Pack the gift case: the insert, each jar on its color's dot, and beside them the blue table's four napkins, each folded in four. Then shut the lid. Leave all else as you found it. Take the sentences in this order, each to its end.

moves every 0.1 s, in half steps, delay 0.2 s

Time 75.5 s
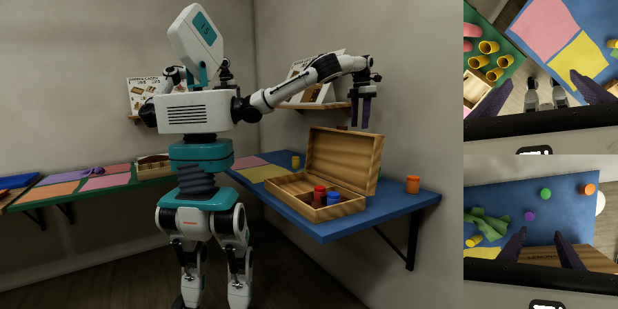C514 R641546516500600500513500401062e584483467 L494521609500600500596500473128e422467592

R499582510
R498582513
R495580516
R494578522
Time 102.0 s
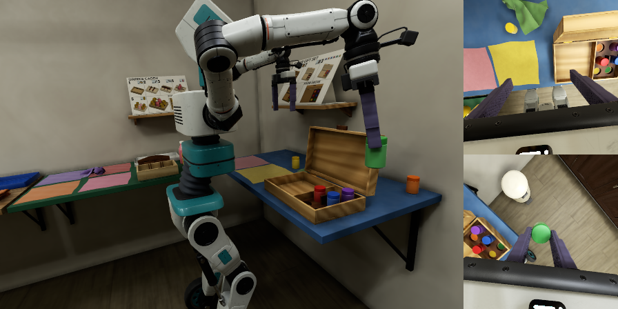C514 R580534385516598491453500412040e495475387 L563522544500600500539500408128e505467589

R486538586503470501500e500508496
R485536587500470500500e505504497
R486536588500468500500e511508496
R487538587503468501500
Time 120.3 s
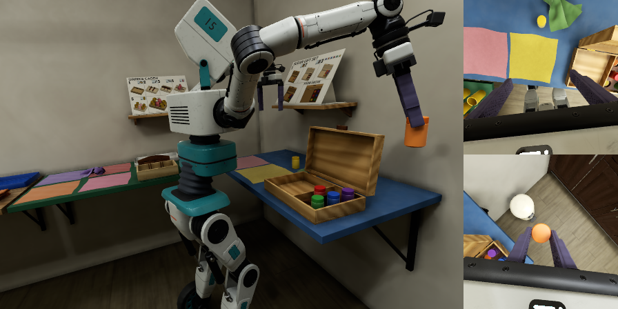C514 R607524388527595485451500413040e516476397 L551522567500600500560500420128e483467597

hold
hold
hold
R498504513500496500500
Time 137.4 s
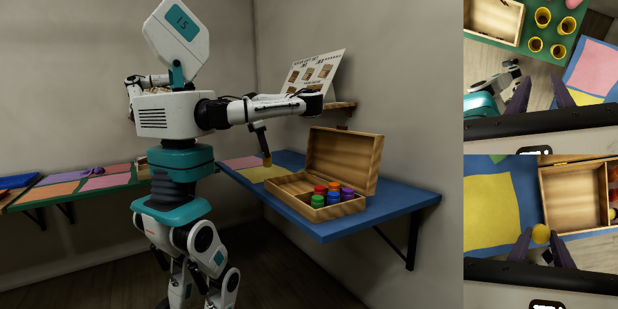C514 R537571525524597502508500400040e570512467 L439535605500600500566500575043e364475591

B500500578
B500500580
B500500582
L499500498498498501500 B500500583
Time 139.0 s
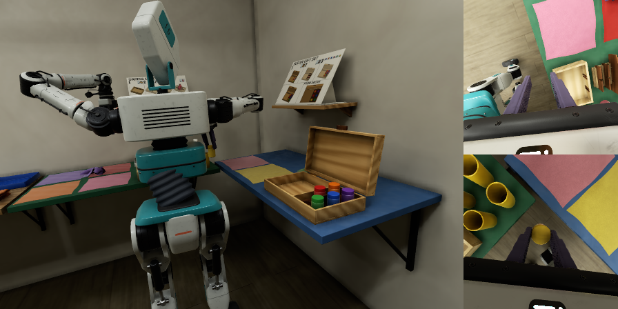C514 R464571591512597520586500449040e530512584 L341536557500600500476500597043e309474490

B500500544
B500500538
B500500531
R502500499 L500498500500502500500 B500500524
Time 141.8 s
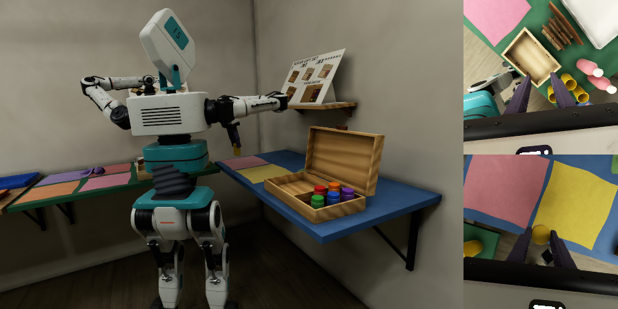C514 R506571588521597512551500414040e561512550 L383535619500600500527500596043e323474575

B519499418
B519498419
B519498421
B518499424
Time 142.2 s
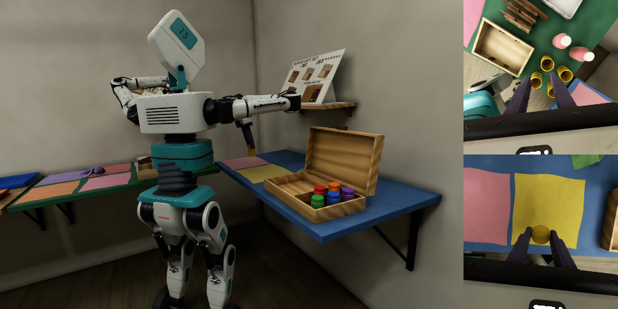C514 R526571575523597507527500404040e569512525 L415535636500600500550500587043e345474609

B517499427
B516499431
B515499435
B514499440
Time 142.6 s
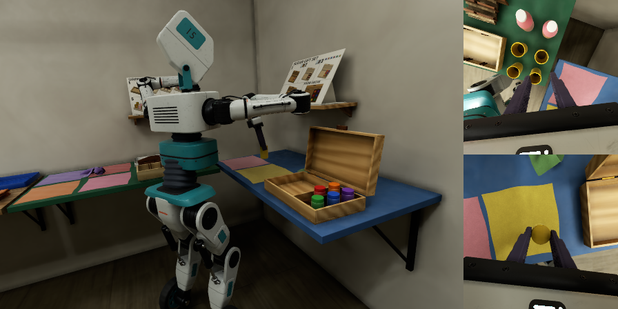C514 R541571559524597501504500400040e571512500 L447535644500600500569500572043e373474634

B514499444
B512500450
B511500455
B509500461
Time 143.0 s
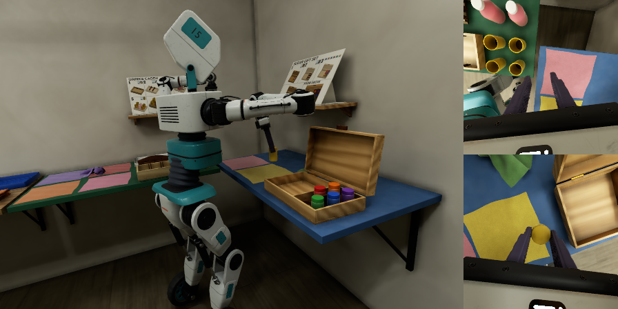C514 R550571544524597496485500401040e568512480 L473535645500600500581500558043e399474649

L498500501 B508500467
R501500502 L498500501 B506500474
B505500481
B503500487
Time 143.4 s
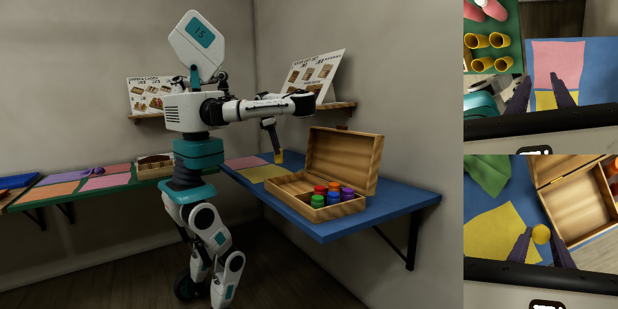C514 R554571533523597494473500404040e564512467 L490535643500600500588500548043e417474656

R498498501 L497500499
hold
hold
hold
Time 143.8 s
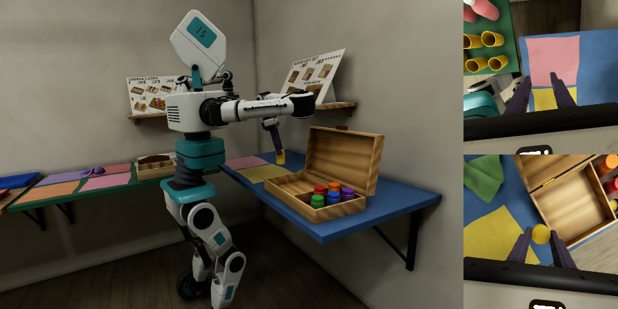C514 R555571530523597492469500405040e563512464 L496535642500600500590500544043e423474658

hold
R501500486
R504500470500502500500
R506500453
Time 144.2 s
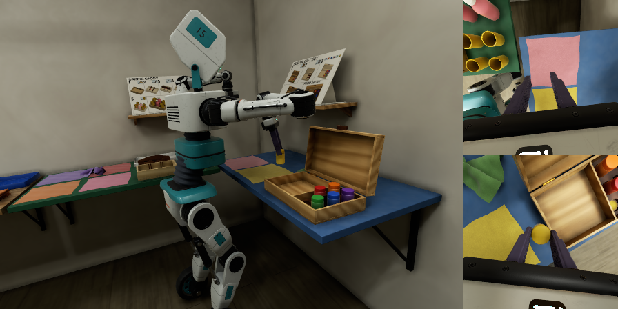C514 R555571530523597492469500405040e563512464 L495535642500600500590500544043e422474658

R507500439500504500500
R510502423500506500500
R512502411498506501500
R511502405498504501500
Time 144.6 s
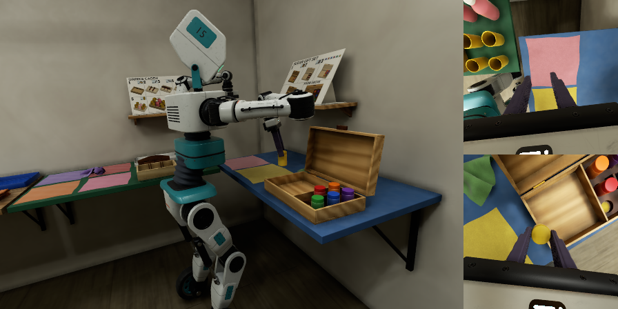C514 R556571520523597493468500405040e558512453 L496535642500600500590500544043e422474658

R511502405499504498500
R512500404499506498500
R512500404498506501500
R511502405498506501500
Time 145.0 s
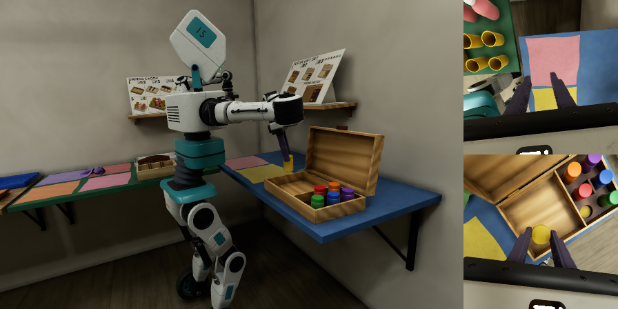C514 R559572500523597492464501407040e541514431 L496535642500600500590500544043e422474658

R512502406499506498500e395504449
R512502406499506498500e397506459
R512508406500506500500e405506471
R509524414e415500479
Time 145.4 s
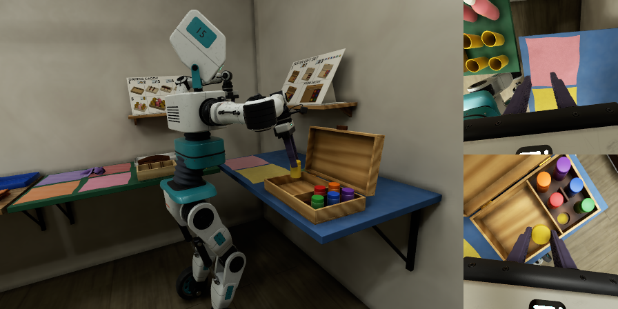C514 R561572479522597491460500408040e518514416 L495536642500600500590500544043e422475658

R508540429e434498489
R505552456e462498494
R502556483e487496498
R501546497e503496501
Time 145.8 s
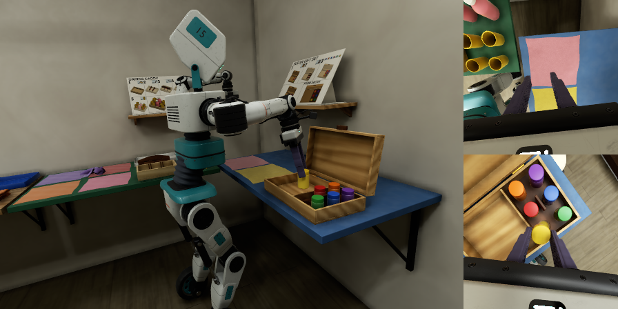C514 R564578461522597490458500409040e499514412 L495535642500600500590500544043e422474658

R500534500e504498500
R500518500
hold
hold
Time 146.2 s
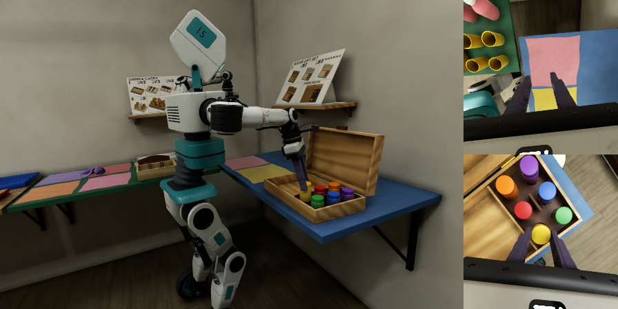C514 R564588458522597490458500409040e497514411 L496535642500600500590500544043e422474658

hold
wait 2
R500502500
R500504500
R500506500
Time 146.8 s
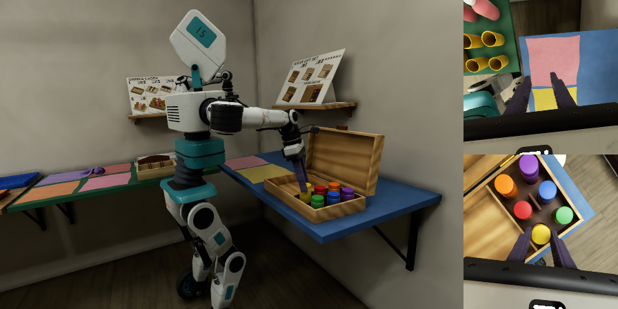C514 R564589458522597490458500409040e497514411 L495535642500600500590500544043e422474658

R500508500
R500510500
R500510500
R500510500
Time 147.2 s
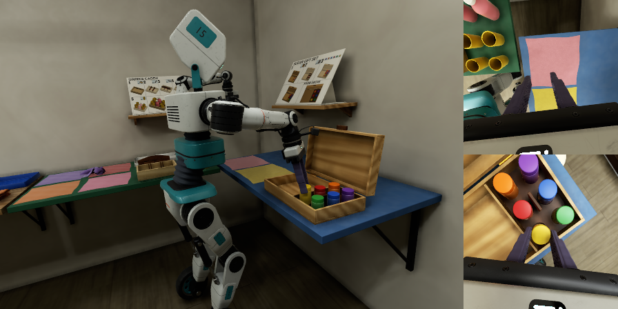C514 R564590458522597490458500409040e498513412 L495535642500600500590500544043e422474658

R498510501
R498510501
R500510500
R502508499
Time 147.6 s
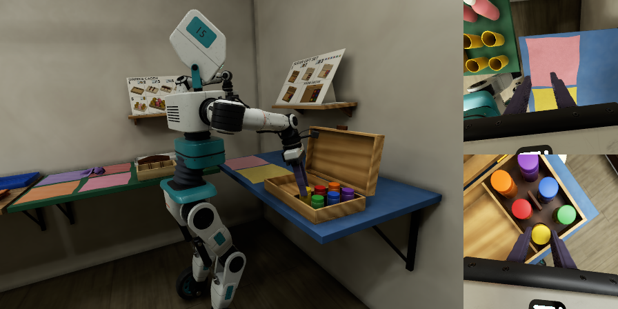C514 R564593458522597490458500409040e498513412 L496535642500600500590500544043e422474658

R500506500
R500504500
R500502500
R500502500
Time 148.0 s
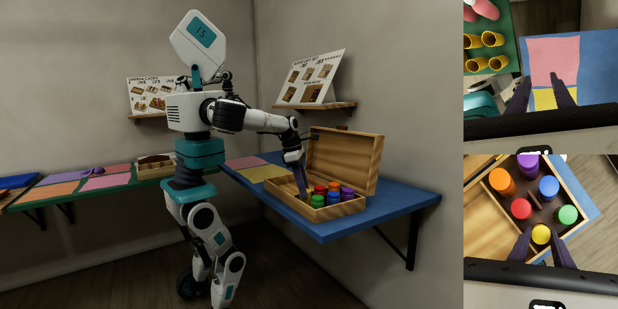C514 R564595458522597490458500409040e499513412 L495535642500600500590500544043e422474658

hold
hold
R500500500
hold
hold
hold
R500500500500500500510
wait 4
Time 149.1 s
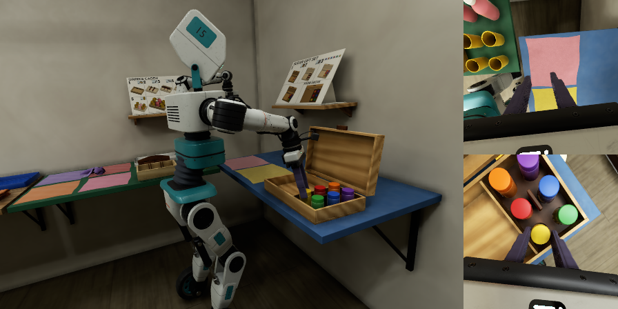C514 R564595458522597490458500409050e499513412 L495535642500600500590500544043e422474658

hold
R500492500 L505506497
R500480500 L510510494
R500466500500500500503 L517516490500502500500
R499458503 L524522489
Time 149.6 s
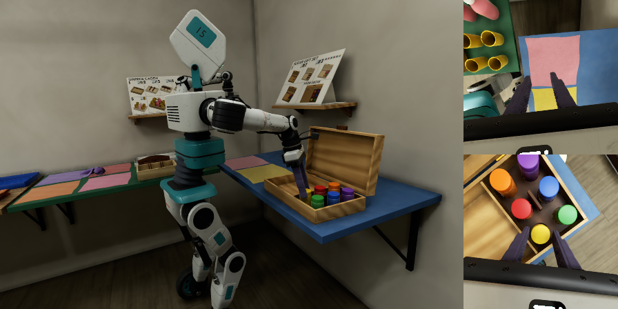C514 R564593458522597490458500409050e499513412 L496536641500600500590500544043e423474658

R497454511 L529528486500502500500
R498456524501504502500 L534532483
R494470551502510503500 L541538479500502500500
R492484576503514505496e587510515 L547544478499504498500
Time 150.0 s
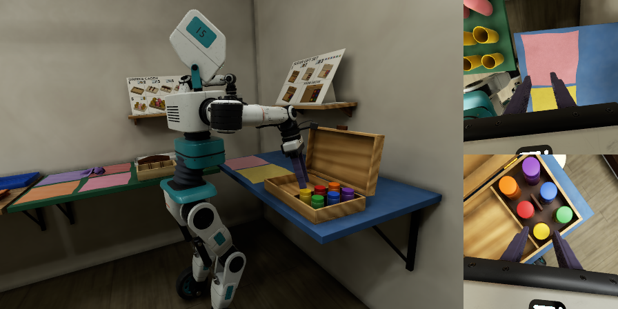C514 R564584460522597490458500409053e498513411 L502541639500600500590500543043e428474658

R491492590503514505500 L551546476
R488494594503514505495 L548544475500502500500
R487496595504516507500 L548544475500504500500e557500486
R489496595506516506500 L549546477
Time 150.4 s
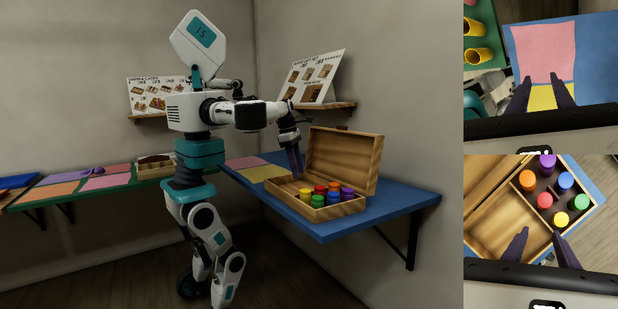C514 R562580477518598490449500414050e514514415 L512551634499600500591501541043e440474657

R489494595505516504500 L549546477501504497500
R487494595505516504496 L548544475
R488496596506514506500 L548544475499502498500
R488496596506514506500 L551546476499504498500
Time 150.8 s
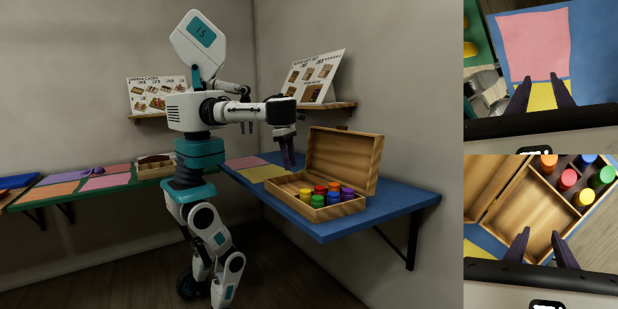C514 R559579498513599490439500421044e537514428 L523561628499600500592500538043e453475654

R489496595505516504500e567494586 L551546476e529516491
R493498593505516504497e556492588 L548546475499502498500e553520475
R504506589505518504500e543498581 L546546476500502500500e556526473
R516516585507522505500 L547546474500504500500
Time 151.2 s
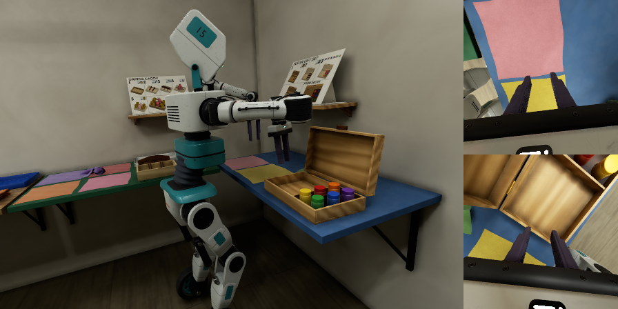C514 R557578519508599492430500429041e555514447 L533571623500600500593500537043e465480650

R530526582506524503500 L544548473
R540532579506526503500 L542548472
R543536577508528502500 L542550472
R546538573508528502500 L540550473
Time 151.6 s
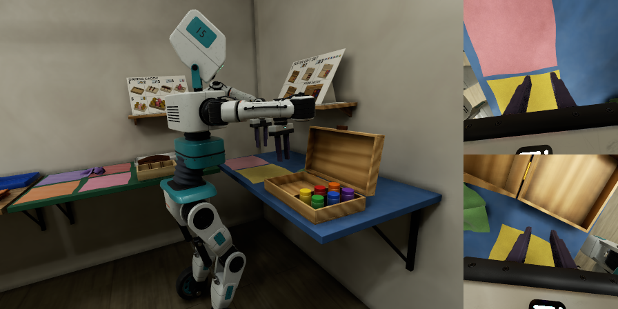C514 R561582537503600494419499442041e563515464 L543582617499600500594501535043e477487644

R545542571507526501500 L531554478
R541546564507526501500 L522558483
R530550545504518500500 L513556490
R518554524 L507550496
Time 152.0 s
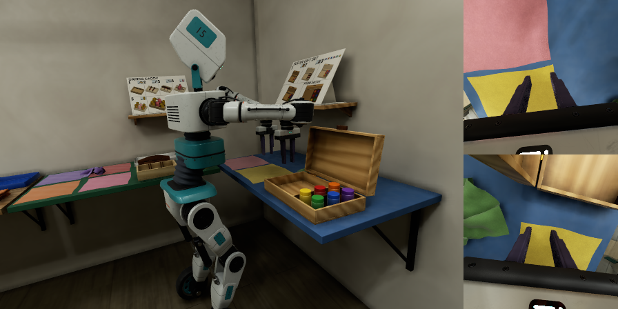C514 R570591554500600498408499460041e566519478 L551593612499600500594501535043e486495638

R508554509 L503542498
R503548501 L502536499
R502538499502500499500 L500528500
R500526500 L500520500
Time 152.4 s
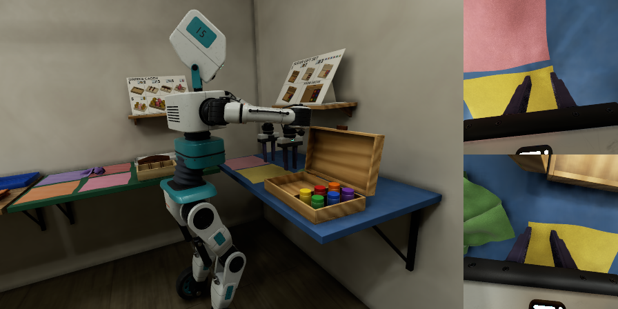C514 R573603559500600499406499465041e566525485 L552604611500600500594501535043e490503636

R500514500
L498504501
L500500500
hold
